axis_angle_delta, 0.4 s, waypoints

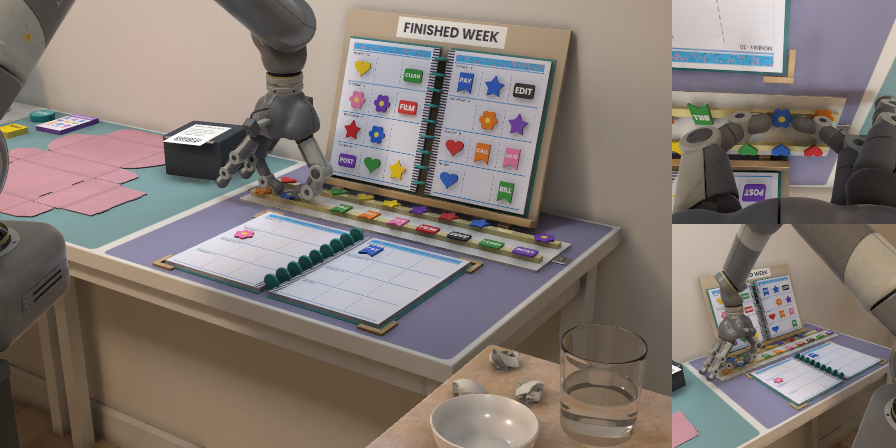R 630 -249 22, 1 1 -100, 41 91 2, 24, tips 0 -27 158, 30 118 162, 0 20 160, -30 118 163. Base. Camera -916 -667 589, 91 20 -36, 20 -98 -2

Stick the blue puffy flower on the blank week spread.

position: -3.2 0.2 3.1; rotation: 0.79 -0.62 0.01 0.1; gripper: 0.9; thumb: 0.0 0.2 -0.1; index: 0.0 -0.5 0.3; middle: 0.0 -0.3 -0.1; ring: 0.0 -0.6 0.4
base: 0.0 0.0 0.0
